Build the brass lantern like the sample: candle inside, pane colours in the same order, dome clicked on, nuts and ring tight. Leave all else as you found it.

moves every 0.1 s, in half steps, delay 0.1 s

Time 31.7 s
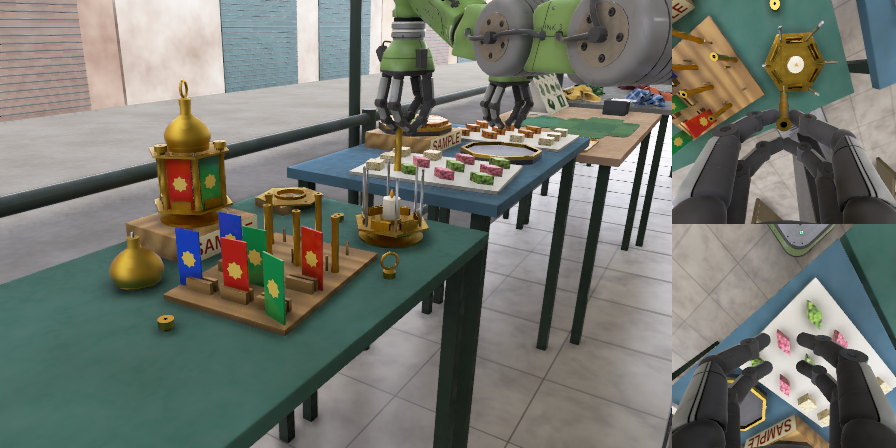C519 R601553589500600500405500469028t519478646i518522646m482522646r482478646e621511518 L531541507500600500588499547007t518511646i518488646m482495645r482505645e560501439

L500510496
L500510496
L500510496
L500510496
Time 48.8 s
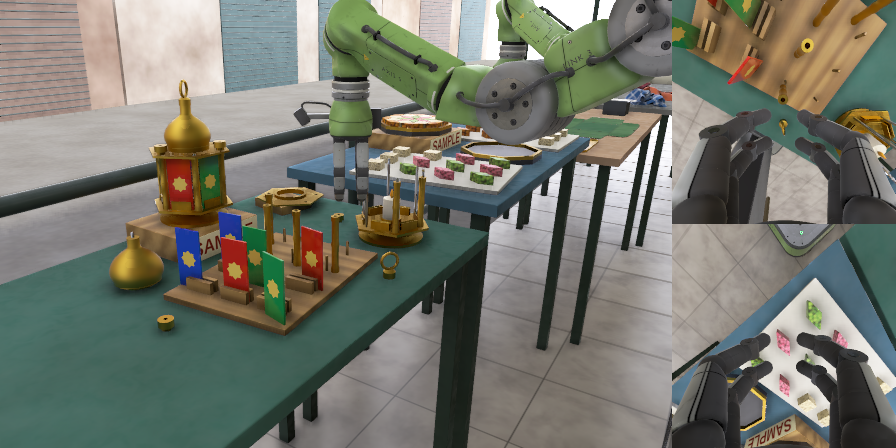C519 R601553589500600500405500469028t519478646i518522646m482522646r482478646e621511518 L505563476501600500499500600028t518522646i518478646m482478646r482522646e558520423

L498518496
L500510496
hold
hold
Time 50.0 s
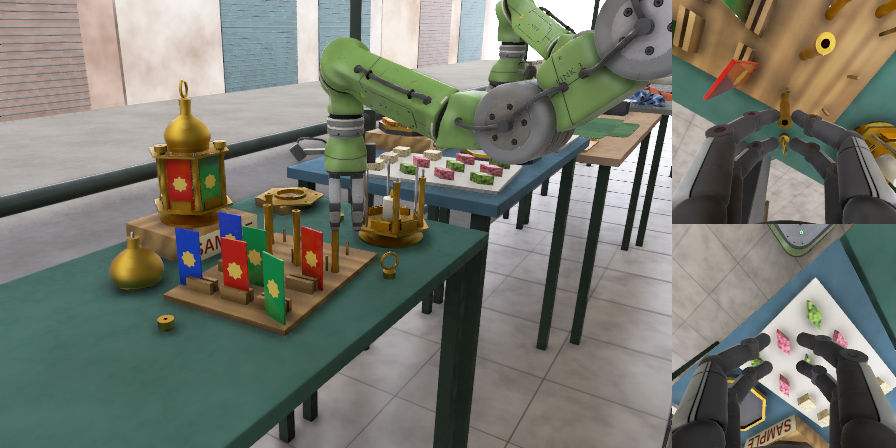C519 R601553589500600500405500469028t519478646i518522646m482522646r482478646e621511518 L504577476500600500499500600010t518514645i518488644m482490644r482511644e559525423

Lt500506502i500493503
hold
Lt500501500i500498500
Lm500499500
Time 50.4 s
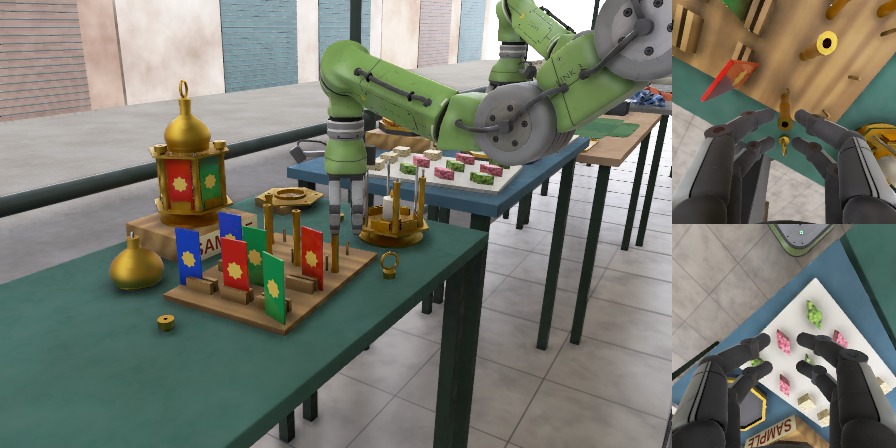C519 R601553589500600500405500469028t519478646i518522646m482522646r482478646e621511518 L504578476500600500499500600022t518519647i518481647m482482647r482518647e559525423

Li500501500
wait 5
Lt500495500i500505500m500505500r500495500
hold
L502500498t500495500i500505500m500505500r500495500
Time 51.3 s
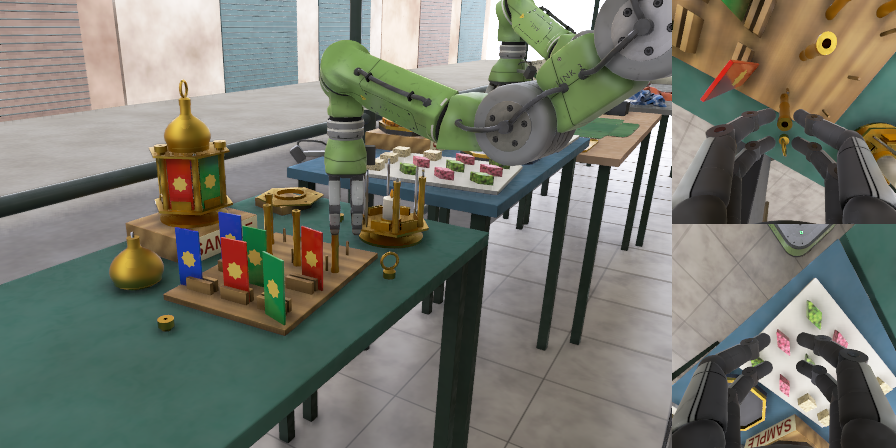C519 R601553589500600500405500469028t519478646i518522646m482522646r482478646e621511518 L504578476500600500499500600016t518516647i518484647m482483647r482516647e559525423

Lt500495500i500506500m500505500r500495500
Lt500499500i500503500m500505500r500495500
Li500501500m500505500r500495500
Lt500501499i500500499m500506500r500495500
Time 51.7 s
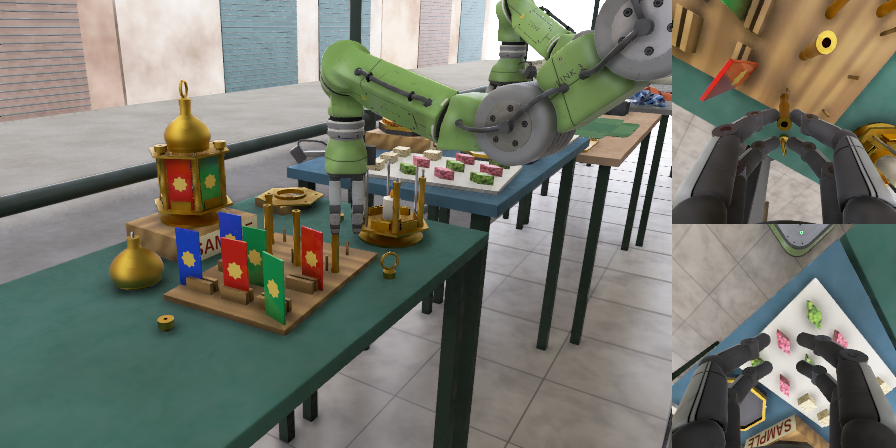C519 R601553589500600500405500469028t519478646i518522646m482522646r482478646e621511518 L504578476500600500499500600011t518514647i518487648m482489647r482510647e559526423

Lm500506500r500495500
Lt500496499i500506498m500503498r500497498
Lt500492498i500511496m500507496r500493496
Lt500490497i500514495m500510494r500490494
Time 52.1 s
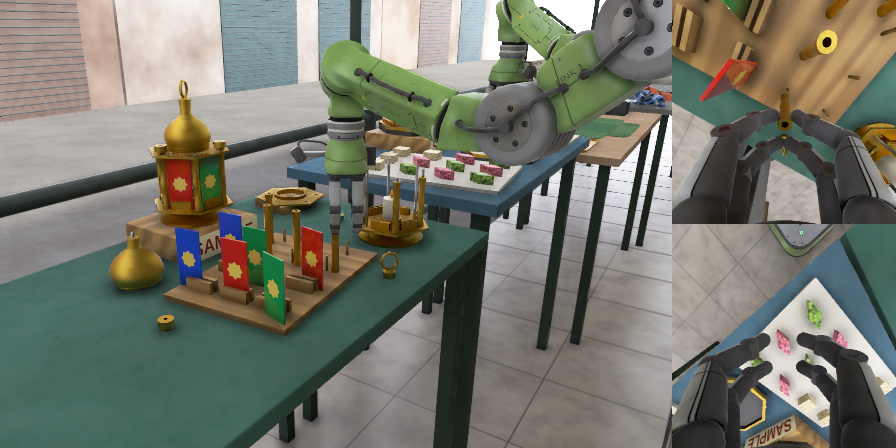C519 R601553589500600500405500469028t519478646i518522646m482522646r482478646e621511518 L504578476500600500499500600010t518514647i518487647m482493647r482507647e559526423

hold
Li500514495
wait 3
L502476496t500485493i500521490m500517491r500483491
L502452496t500477488i500532481m500527483r500472483
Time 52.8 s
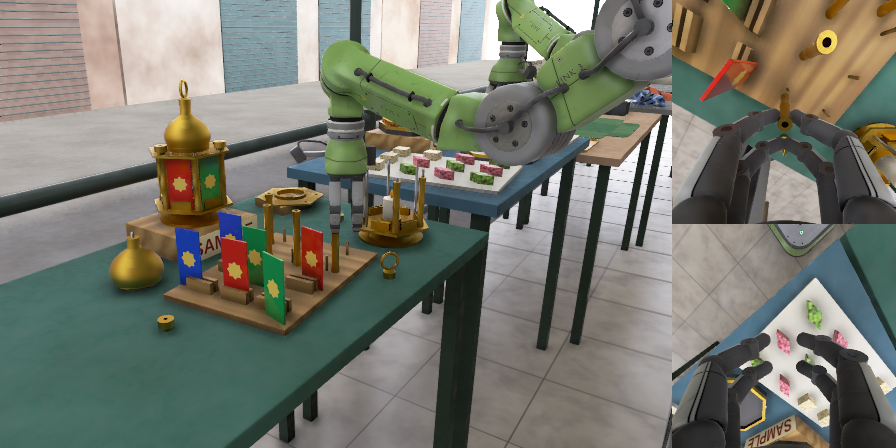C519 R601553589500600500405500469028t519478646i518522646m482522646r482478646e621511518 L504578476500600500499500600008t518513647i518488647m482494645r482506645e559526423

L500428498502498502500t500475486i500535478m500530480r500470480
L500412498500494500500r500470480
L500398500500492500500m500530480
L504396506500490500500
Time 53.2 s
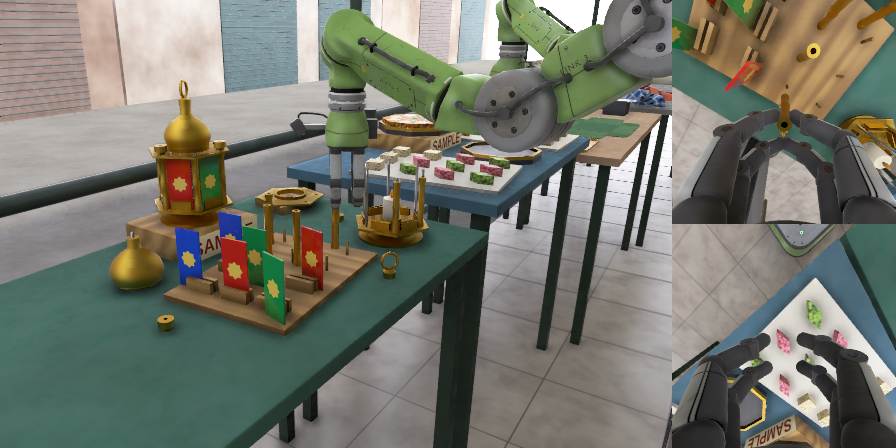C519 R601553589500600500405500469028t519478646i518522646m482522646r482478646e621511518 L504564476500600500497500600007t518512646i518489647m482495645r482505645e558520424

L520408526500488500500
L538428550498488498500
L552450572498488498500
L558466582500488500500
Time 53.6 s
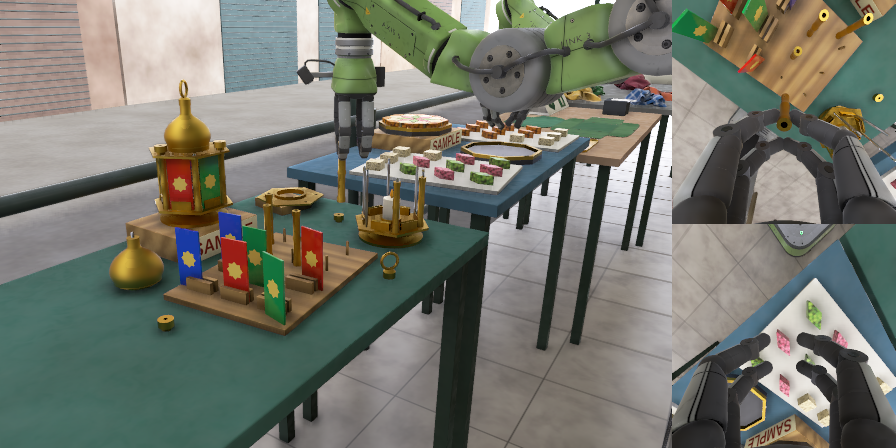C519 R601553589500600500405500469028t519478646i518522646m482522646r482478646e621511518 L508545482500600500489500599007t518512646i518489647m482495645r482505645e556509428

L562476586500488500500
L564482586500488500500
L564486586502486500500
L564490586502486500500
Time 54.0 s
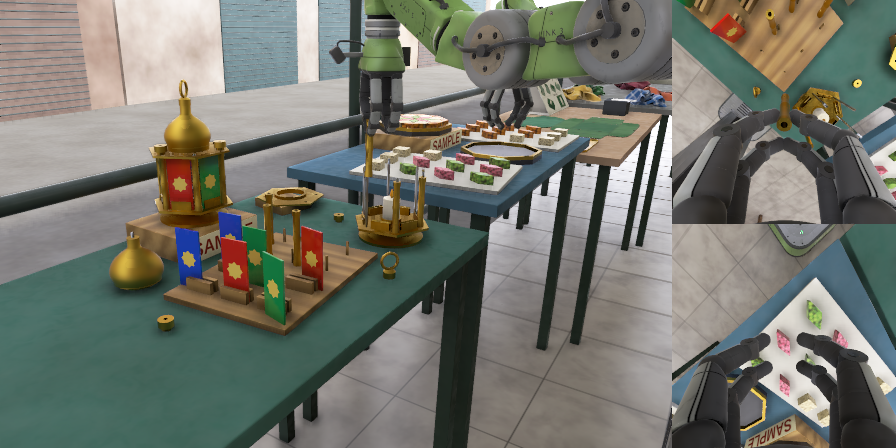C519 R601553589500600500405500469028t519478646i518522646m482522646r482478646e621511518 L521539500499600499480501598007t518512646i518489647m482495645r482505645e556505438

L562492586502488498500
L562496586502488498500
L558498580502490500500
L552498570502490500500
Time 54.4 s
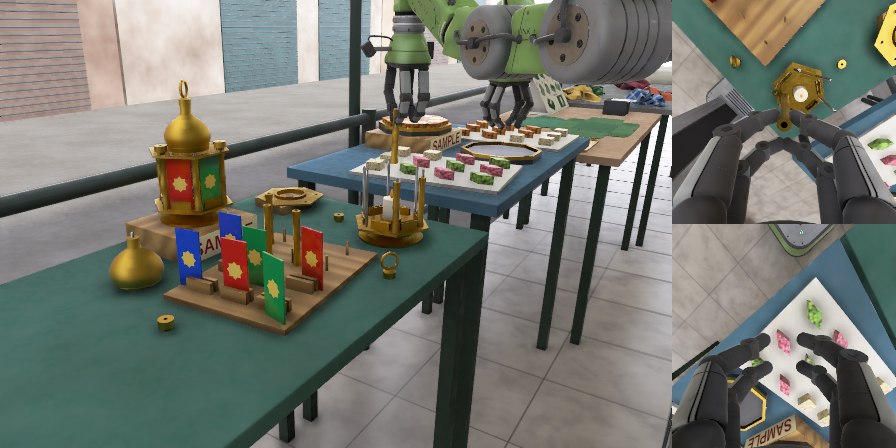C519 R601553589500600500405500469028t519478646i518522646m482522646r482478646e621511518 L534538520500600499470501595007t518512646i518489647m482495645r482505645e558503452

L542502558
L534504546504496500500
L524506532
L516508520
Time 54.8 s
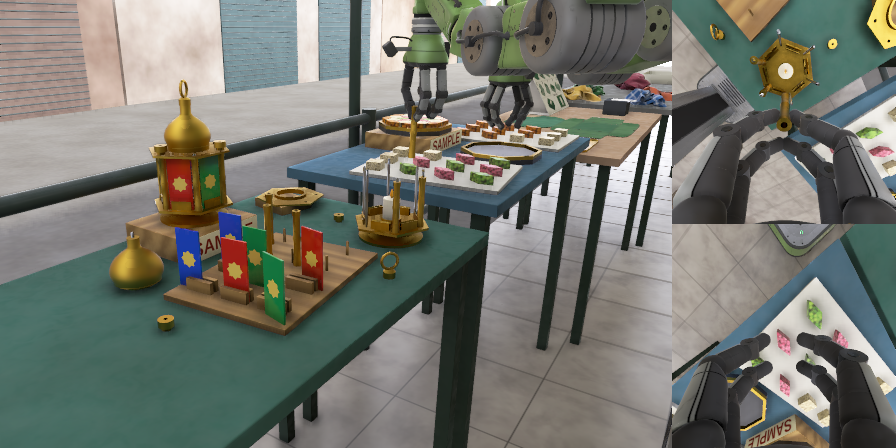C519 R601553589500600500405500469028t519478646i518522646m482522646r482478646e621511518 L543539533500600499465501594007t518512646i518489647m482495645r482505645e560503463

L510506510
L506504504
hold
hold
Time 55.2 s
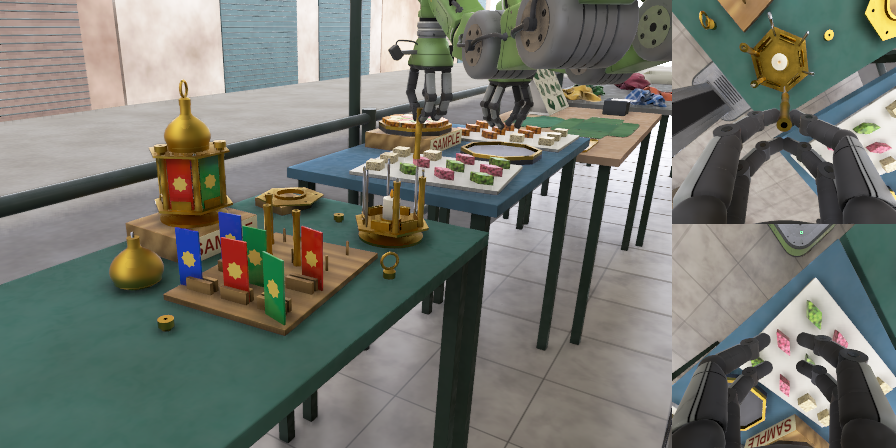C519 R601553589500600500405500469028t519478646i518522646m482522646r482478646e621511518 L546540537500600500465500594007t518512646i518489647m482495645r482505645e561504466

hold
hold
hold
hold
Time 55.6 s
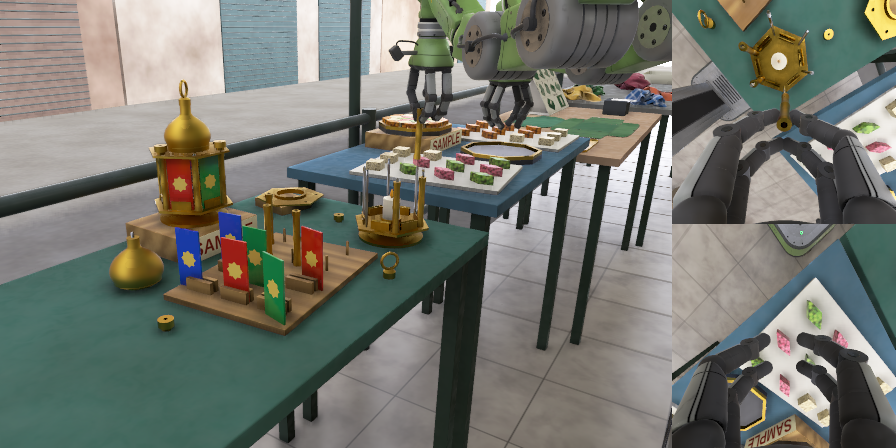C519 R601553589500600500405500469028t519478646i518522646m482522646r482478646e621511518 L546541537500600501465499594007t518512646i518489647m482495645r482505645e561505466

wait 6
L500498494
L502502494
L502506496
L502510496
L500510496e500500500
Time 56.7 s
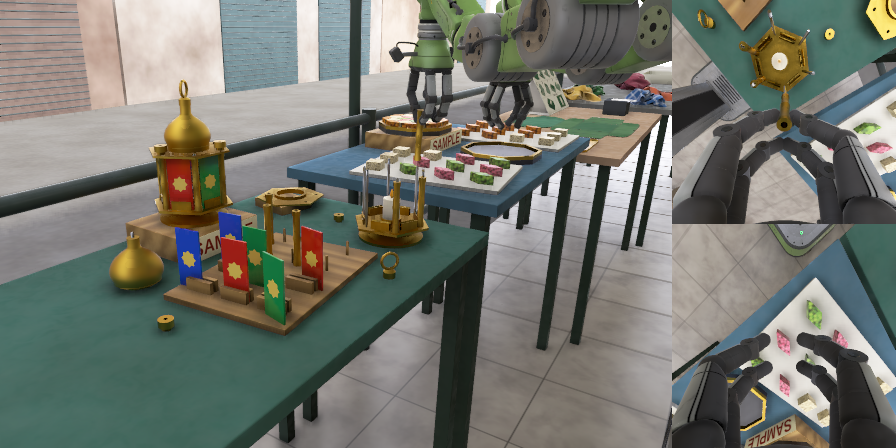C519 R601553589500600500405500469028t519478646i518522646m482522646r482478646e621511518 L546541537500600500465499594007t518512646i518489647m482495645r482505645e561505465

L500510496e500498500
L500508496
L500510496
L500510496
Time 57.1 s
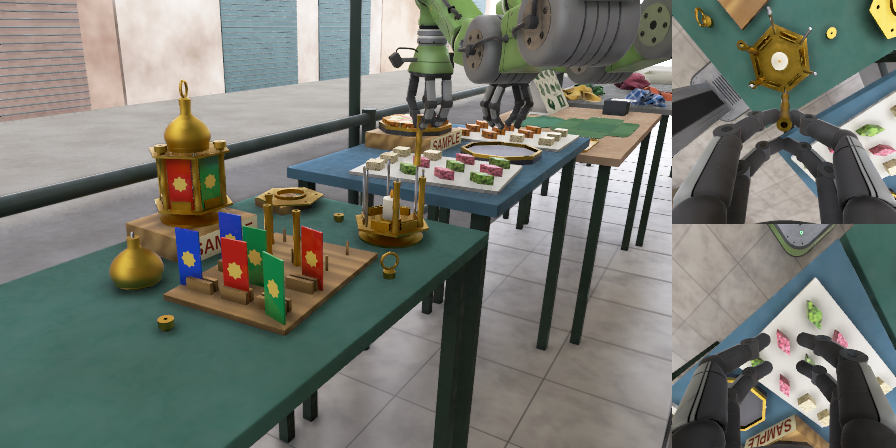C519 R601553589500600500405500469028t519478646i518522646m482522646r482478646e621511518 L546544537500600500465500594007t518512646i518489647m482495645r482505645e561506465

hold
hold
hold
L500524498
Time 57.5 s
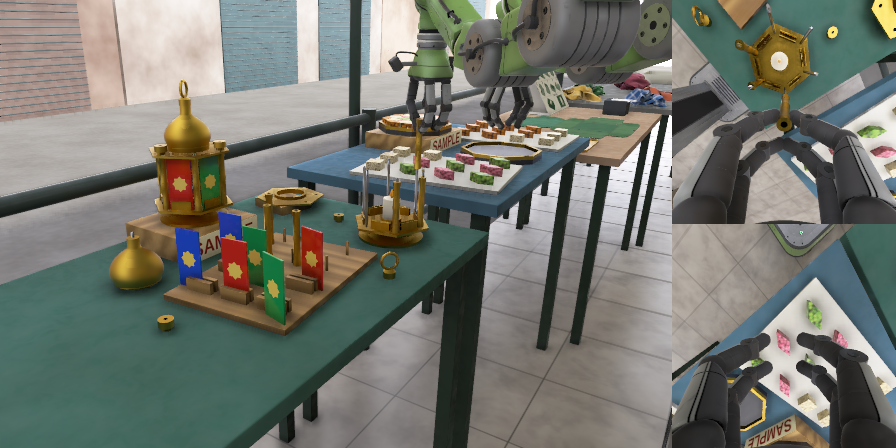C519 R601553589500600500405500469028t519478646i518522646m482522646r482478646e621511518 L546546537500600501465499594007t518512646i518489647m482495645r482505645e561507464

L500552498
L500572498
L500576500
L500572498
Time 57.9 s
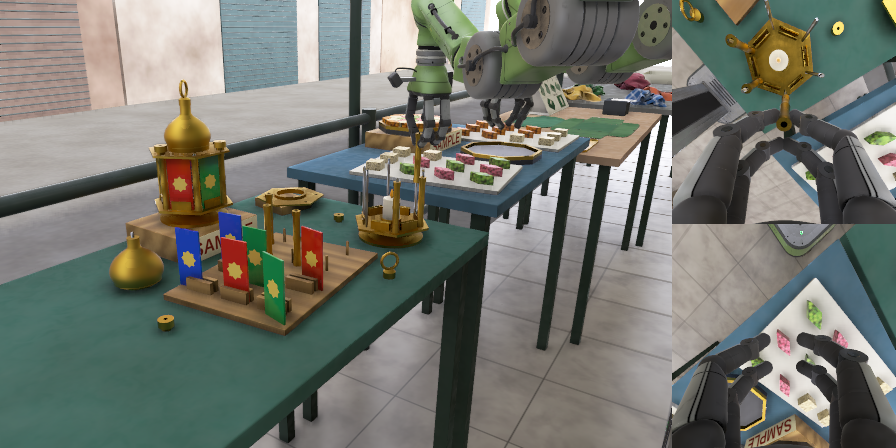C519 R601553589500600500405500469028t519478646i518522646m482522646r482478646e621511518 L546555537500600500465500594007t518512646i518489647m482495645r482505645e561512463

L500562498
L498548498
L498534498
L500518496
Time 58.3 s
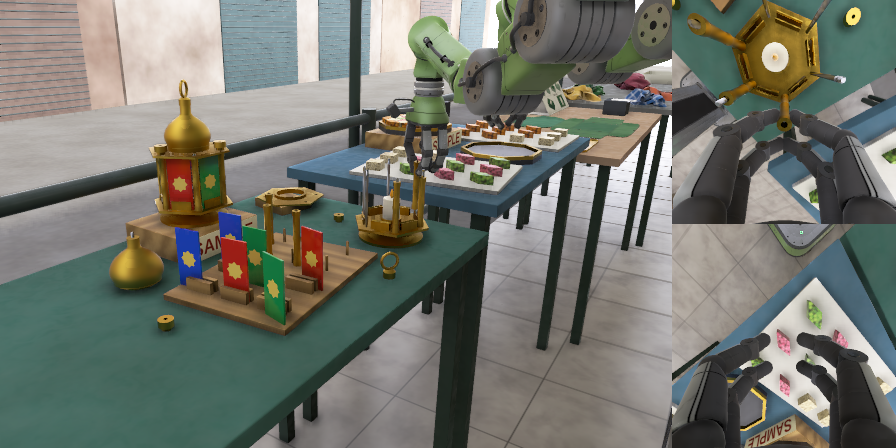C519 R601553589500600500405500469028t519478646i518522646m482522646r482478646e621511518 L546569538500600500465500594007t518512646i518489647m482495645r482505645e562517462

hold
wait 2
L500498498t500488495i500519491m500516492r500484492
L500500498t500501500i500501500m500501500r500499500
Li500499500m500499500r500501500
